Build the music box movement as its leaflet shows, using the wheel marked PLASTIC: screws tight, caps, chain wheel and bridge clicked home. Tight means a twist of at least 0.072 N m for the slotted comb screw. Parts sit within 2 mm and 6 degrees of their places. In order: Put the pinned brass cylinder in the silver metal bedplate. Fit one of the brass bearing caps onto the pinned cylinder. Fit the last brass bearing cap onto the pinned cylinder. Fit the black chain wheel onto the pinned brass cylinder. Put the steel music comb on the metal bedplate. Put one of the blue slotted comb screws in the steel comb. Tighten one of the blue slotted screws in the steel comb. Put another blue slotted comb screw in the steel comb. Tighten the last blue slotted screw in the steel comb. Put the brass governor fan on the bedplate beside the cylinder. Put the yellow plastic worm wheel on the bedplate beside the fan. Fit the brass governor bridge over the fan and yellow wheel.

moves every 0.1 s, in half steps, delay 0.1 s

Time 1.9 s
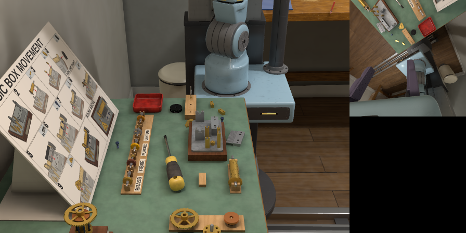C531 R499573520505599486411511544072e541533594

hold
B500505500
B500518500
B500533500
B500543500
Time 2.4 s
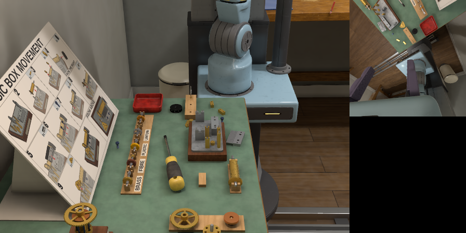C531 R503574520505599486411511544072e544533594

B500543500
B500533500
B500517500
hold
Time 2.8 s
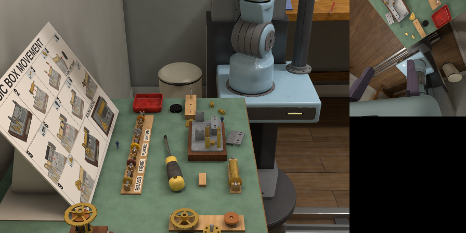C531 R521573519505599486411511544072e561533593

hold
hold
hold
hold
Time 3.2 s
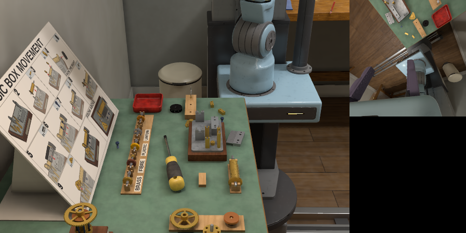C531 R520574519505599486411511544072e562533593

hold
R500502500
R500508500e500508500
R500520500e500522500
R500532500e500534500
R500542500e500540500
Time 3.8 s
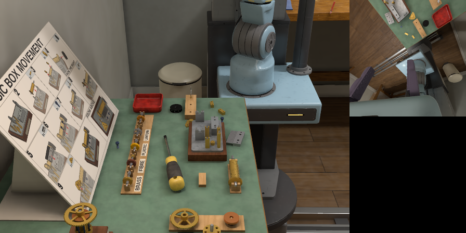C531 R520576519505599486411511544072e562535593

R500552500e502542500
R500552500e500542500
R500544500e500540502
R500540500e500540500
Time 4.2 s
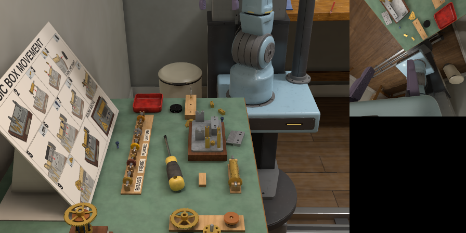C531 R520586519505599486411511544072e562544593

R500540500e500540500
R500538500e500540500
R500538500e500540500
R500540500e500540500
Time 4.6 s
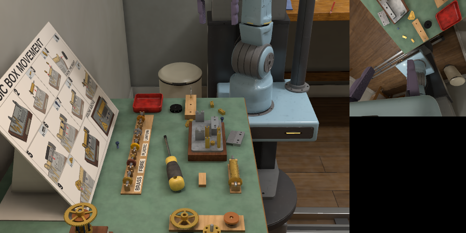C531 R520595519505599486411511544072e562553593

R500538500e500540500
R500540500e500540500
R500540500e500540500
R500540500e500540500
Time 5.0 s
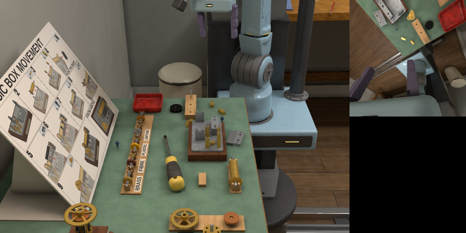C531 R520604519505599486411511544072e562562593

R500538500e500540500
R500534500e500540500
R500524500e500536500
Re500520500
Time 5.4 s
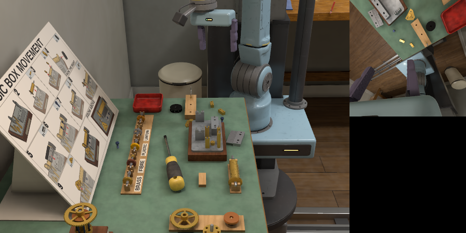C531 R520612519505599486411511544072e562571593

hold
hold
hold
hold
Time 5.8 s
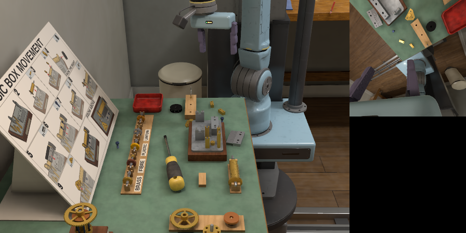C531 R520613519505599486411511544072e562573593

R502490490
R504482474498498501460
R507490440495492503460
R510506410491488504460
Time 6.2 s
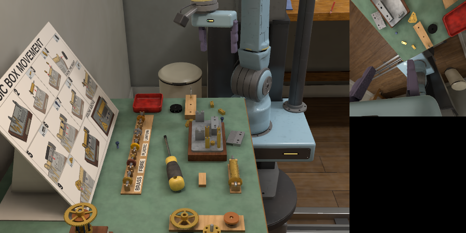C531 R521611515505599485410511543065e561573592

R513524390488486505500
R516534388486484507500
R516542388484482506500
R515546390484480508500
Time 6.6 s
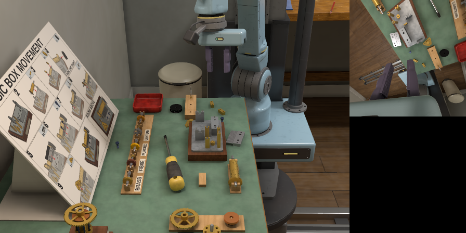C531 R524616492503597477406510532029e554574579

R515550390483480510500
R515556392483480510500
R513560398483480510500
R512564402485482511500
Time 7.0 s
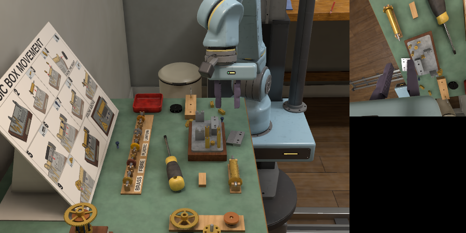C531 R527628468500594467402506516029e549578565

R513570408487484509500
R511570422490488508500
R507556448493492504500e485522461
R505538472495496503500e488512481
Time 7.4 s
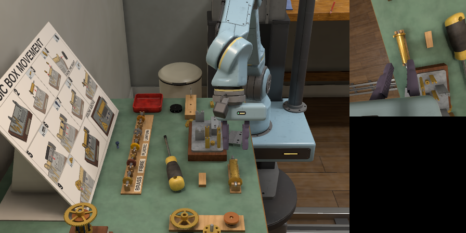C531 R529643450498591460400501506029e546584551

R500518490
R501506496
hold
hold
hold
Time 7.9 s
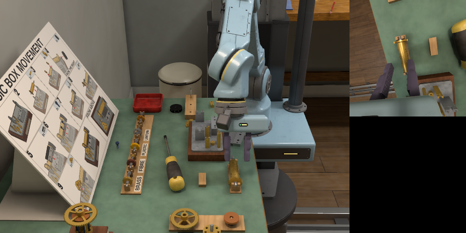C531 R530646448498591458400500505029e545586548

hold
R499506498
R498514491
R497524487
R498530485
R499526489
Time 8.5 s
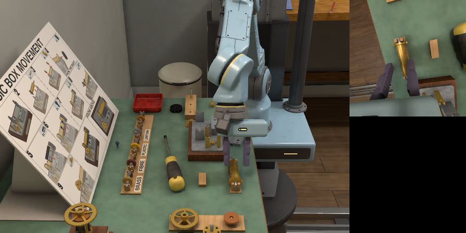C531 R529649446498591458400500505029e544587546

R501518496
R502508500
R502504499
R502502499
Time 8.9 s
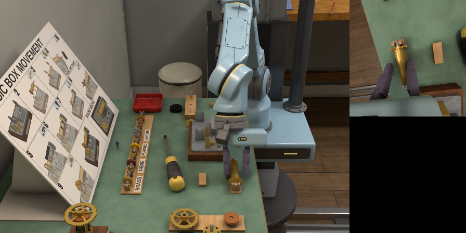C531 R529653445498591458400500505029e544588544

hold
hold
R500498500500498500484
hold
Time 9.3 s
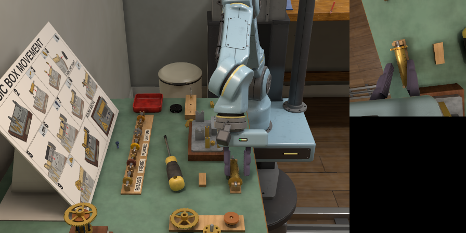C531 R529653444498591458400500505029e544588544

hold
hold
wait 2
R500500500500500500494
hold
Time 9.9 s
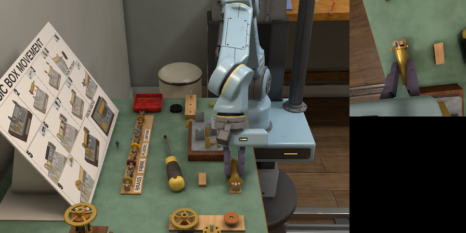C531 R529653444498591458400500504017e544588544

hold
hold
hold
R500488502
R498472501
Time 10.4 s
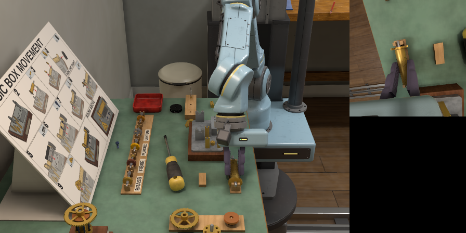C531 R529653444499591458400500504017e544588544

R497448505
R494434515
R484426541
R471432565500502500500
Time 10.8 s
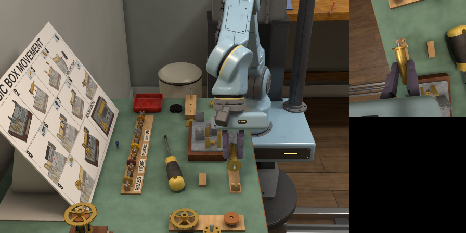C531 R528641447498591458400500504017e545587547

R465450584
R463470592
R459490597
R459506597
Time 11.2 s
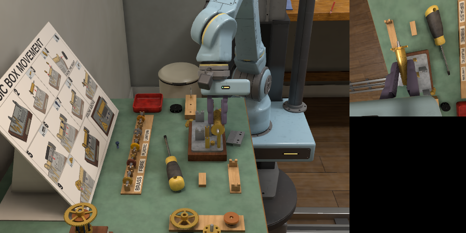C531 R520632465498590457400500504017e547580562

R464526588
R470540571
R483540543
R493530521
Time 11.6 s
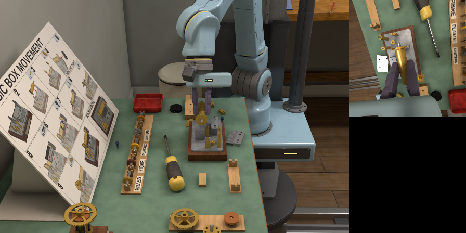C531 R513638483498591458400500504017e550576575

R497518505
hold
hold
hold
R500506498
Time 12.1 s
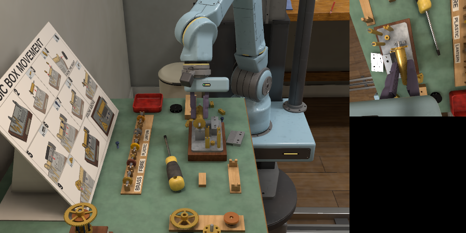C531 R512641484498591458400500505017e550576576

R500514498
R500516498499498498500
R500512500
R500508502500500500500
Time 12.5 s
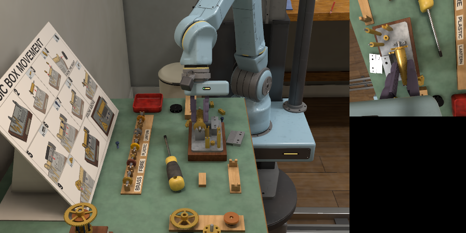C531 R512644484499590457400501504017e549576575

R501502504
R501500504
hold
R500502502
R500504500
